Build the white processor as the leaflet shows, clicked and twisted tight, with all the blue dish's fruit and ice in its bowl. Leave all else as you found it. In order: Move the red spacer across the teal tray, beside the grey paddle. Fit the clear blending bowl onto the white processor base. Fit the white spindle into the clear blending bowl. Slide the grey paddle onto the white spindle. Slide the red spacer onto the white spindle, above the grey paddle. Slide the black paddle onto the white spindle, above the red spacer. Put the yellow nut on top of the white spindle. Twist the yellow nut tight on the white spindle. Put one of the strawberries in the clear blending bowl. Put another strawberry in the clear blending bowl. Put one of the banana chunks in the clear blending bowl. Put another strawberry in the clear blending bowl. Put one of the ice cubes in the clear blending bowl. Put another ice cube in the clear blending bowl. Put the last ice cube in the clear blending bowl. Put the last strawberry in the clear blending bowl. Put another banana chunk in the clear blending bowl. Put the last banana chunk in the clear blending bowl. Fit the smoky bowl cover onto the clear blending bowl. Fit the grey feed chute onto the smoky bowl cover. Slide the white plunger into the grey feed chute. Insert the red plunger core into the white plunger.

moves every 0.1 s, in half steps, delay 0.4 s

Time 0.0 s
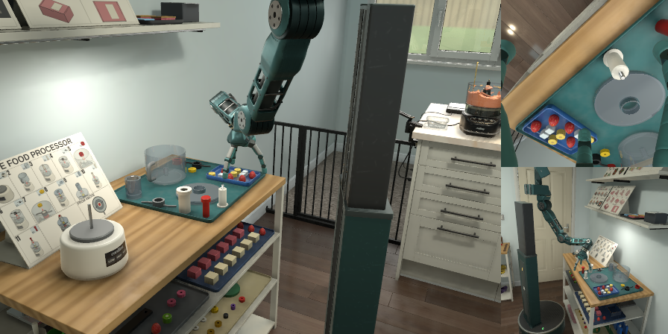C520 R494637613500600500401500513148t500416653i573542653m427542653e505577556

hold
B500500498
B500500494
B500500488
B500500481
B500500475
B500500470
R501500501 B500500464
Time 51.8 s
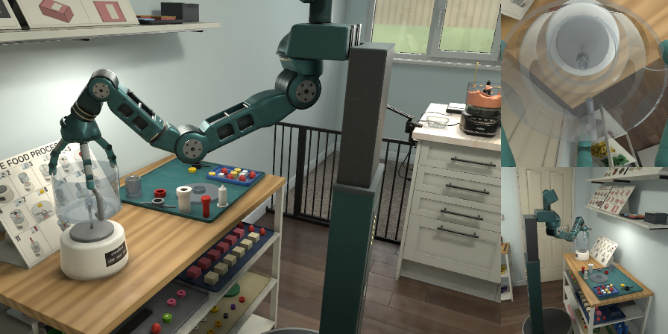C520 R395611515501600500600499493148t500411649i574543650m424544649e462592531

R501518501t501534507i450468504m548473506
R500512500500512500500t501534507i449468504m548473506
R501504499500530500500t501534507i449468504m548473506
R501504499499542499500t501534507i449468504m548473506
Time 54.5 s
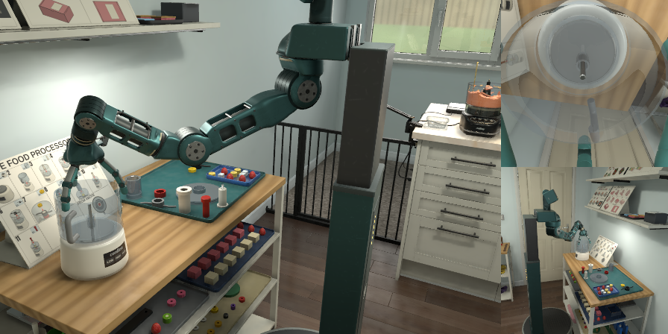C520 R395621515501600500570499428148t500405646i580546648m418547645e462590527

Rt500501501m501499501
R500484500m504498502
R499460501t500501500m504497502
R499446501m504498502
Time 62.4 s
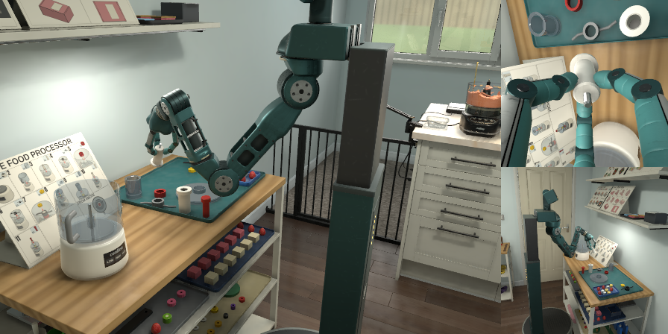C520 R424609580476590536545543422021t500483652i517510652m483510652e479620549

R448472393495476494500m529484479
R448480390492474491500t500526484i466480472m533482476
R452488389488472484500t500529481i463478468m536481471
R458502389484470474500t500530480i461477466m537480469
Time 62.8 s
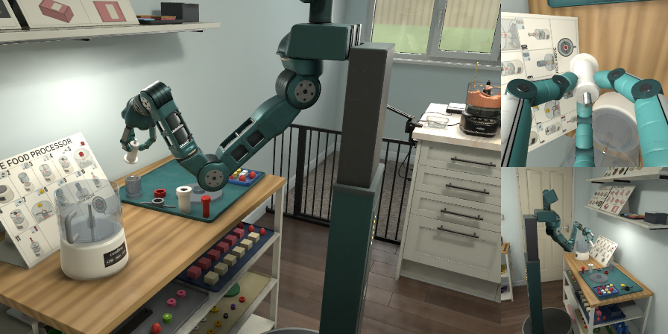C520 R411600558470589533553545428021t500483652i517510652m483510652e472609536

R462516394479468465500i462477466m537480470
R473534408475468461500m537480470
R486548431473474462500
R496554463481484477500m537480470
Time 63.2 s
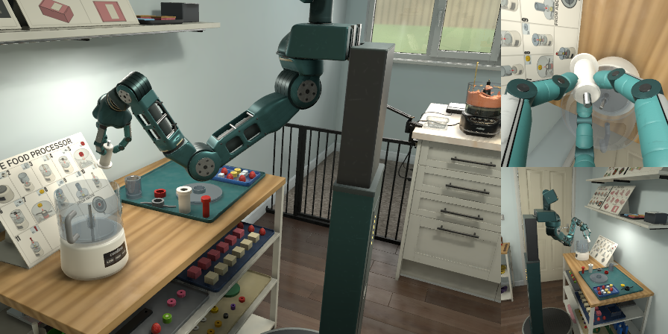C520 R400596533474594521571533438020t500483652i517510652m484509652e465596527

R500548489m537480470
R501530501m537480470
Rt501525485i467480474m531484477
Rt501521489i471482479m528486482
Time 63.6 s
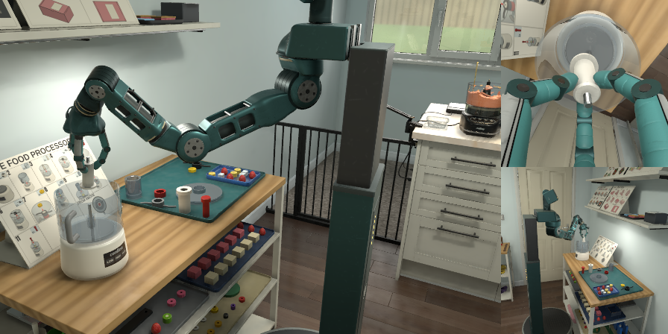C520 R395604515499600502587502451020t500484652i517510652m484509652e461586526

Ri470482478m528486482
Rt501521488i470482478m528486482
Ri470482478m528486482
R500502500500500497500i470482478m528486482
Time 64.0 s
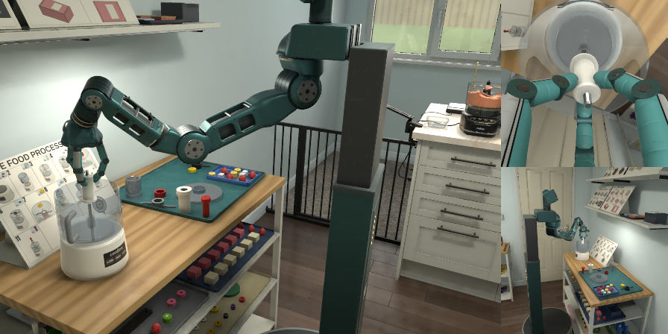C520 R395610514499600500588501452020t500483652i517510652m484510652e461589527

R496508501502500493500t501522488i470482478m528486482
R493514501503500492500t501522488i470482478m528486482
R496518501500500494500t501522488i470482478m528486482
R499522501t501522488i470482478m528487482
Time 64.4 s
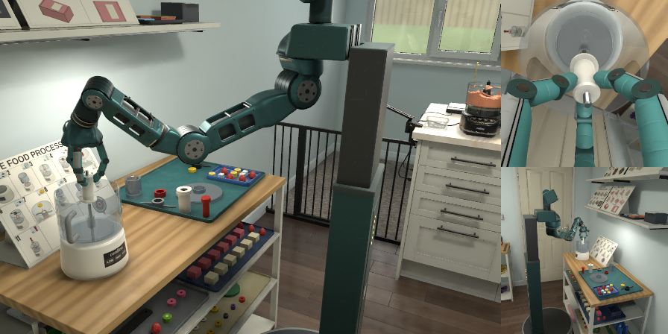C520 R395610514500600500588500452021t500483652i517510652m483510652e461589527

R501534501500500500500t501522488i470482478m528487482
R500546500t501522488i470482478m528487482
R500556500t501522488i470482478m528487482
R500556500t501522488i470482478m528487482
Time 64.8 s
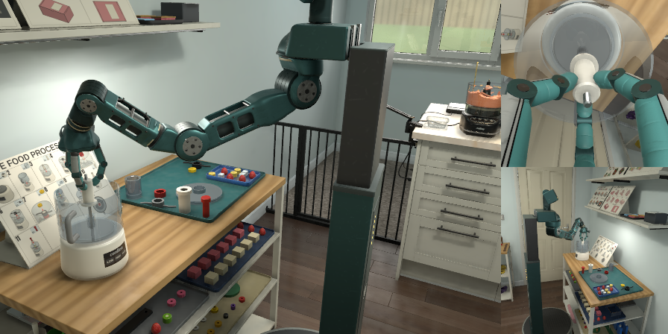C520 R394614515505600501588496452021t500483652i517510652m483510652e461588528

R501546501t501522488i470482478m528487482
R500532500t501522488i470482478m528487482
R500524500t501522488i470482478m528487482
R500522500t501522488i470482478m528487482
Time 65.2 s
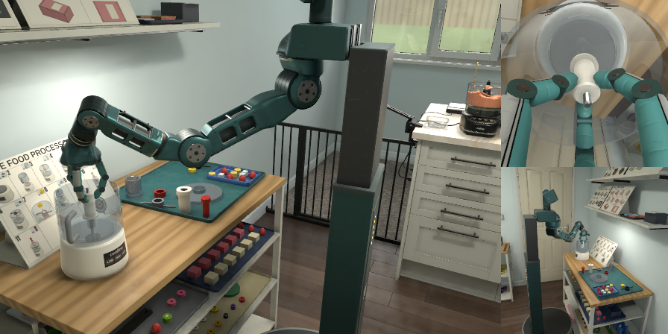C520 R394625515505600501588497452021t500483652i517510652m483510652e463593529

R503528500t501523487i468481476m530486480
R500534500t501526484i466479471m533484476
R500534500t500530481i463479470m535480471
R501528499t500531480i462478469m536479470
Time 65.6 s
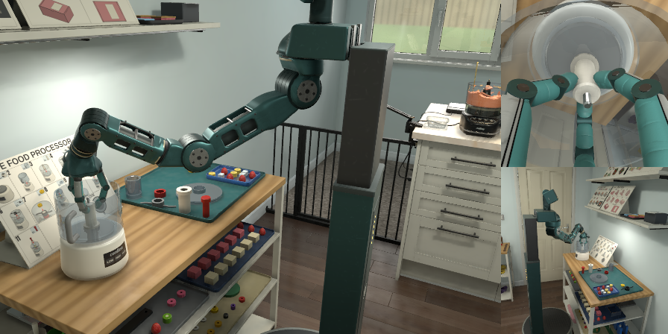C520 R394629515503600501588497452020t500483652i517510652m484510652e464595529

R501518499
R503508500
R503498500
R503492500
R503490500
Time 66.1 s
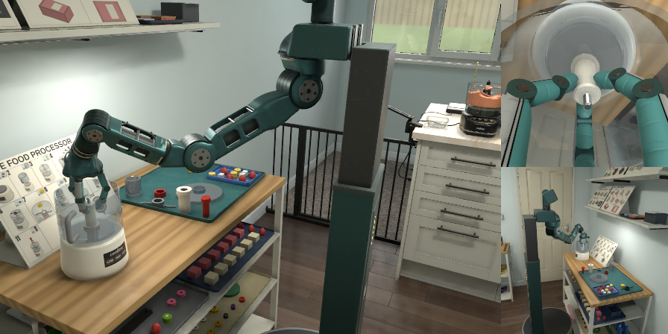C520 R394630515503600501588498452020t500484651i517510651m484509651e464596529

hold
hold
Rt500522487i471483480m527484481
Rt500507497i491495496m509495496
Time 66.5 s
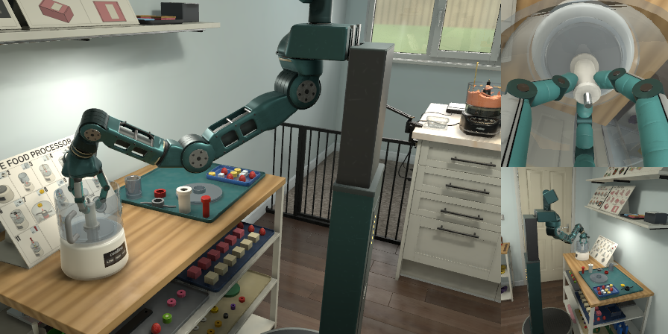C520 R394630515505600501588497452020t500484651i517510652m484509651e464595529

Rt500499500i501500500m499500500
Rt500499500
Rt500499499i501501499m499500499
Rt500499499i501501499m499501499
Rt500494500i505503500m495503500
Rt500489500i507504500m492505500
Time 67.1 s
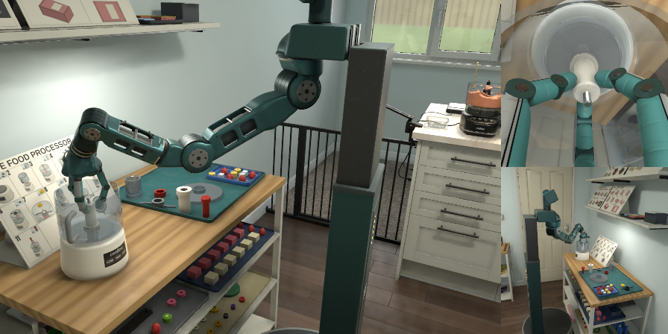C520 R394629515504600501588497452025t500481652i519511653m482511652e464595529

Rm494504501
Rt500496500i503502500
R500496500
R500472500
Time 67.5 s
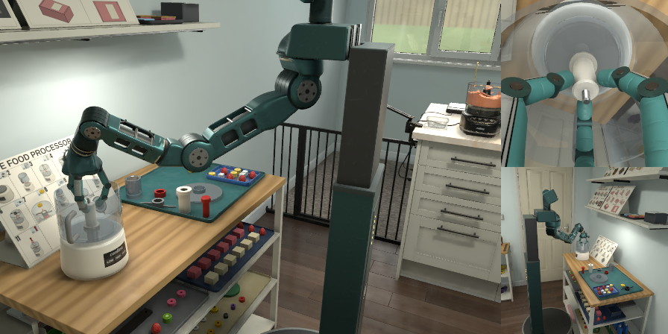C520 R394628515504600501588497452036t500474652i523513652m477513652e464595529

R499444501
R499414501
R500396506
R502396526501506501500
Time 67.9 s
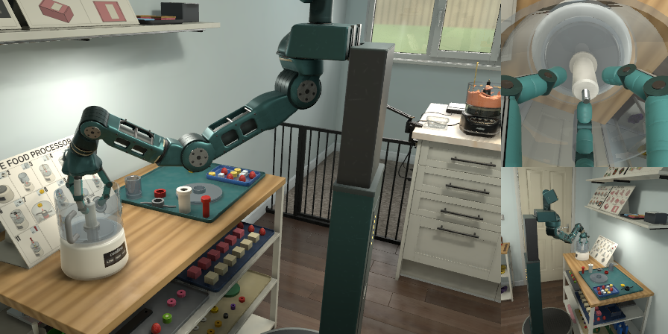C520 R394626515504600501588497452044t500470652i526515652m474515652e463594529

R503416554501512504500
R506466584501516507500
R510516605500520508500
R508544612501522510500
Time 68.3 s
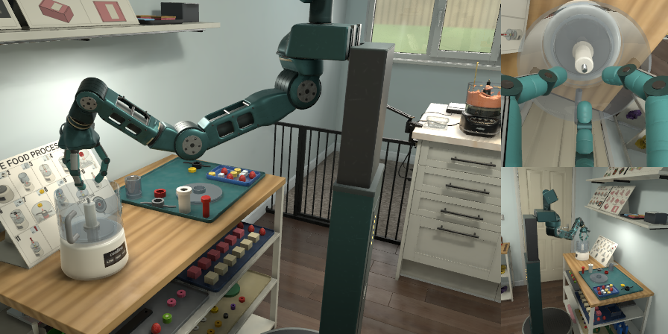C520 R394606517504600502587498451044t500470652i526515652m474515652e459584528

R508550609502522509500
R510552608502522509500
R511552607501524510500
R513552605501526510500
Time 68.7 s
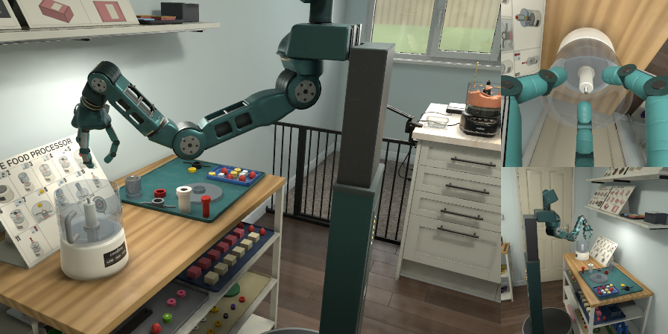C520 R396605538497600502579504439044t500470652i526515652m474515652e459592538

R515554605501530507500
R517556604500534506500
R523558601500540503500
R528560599499548501500
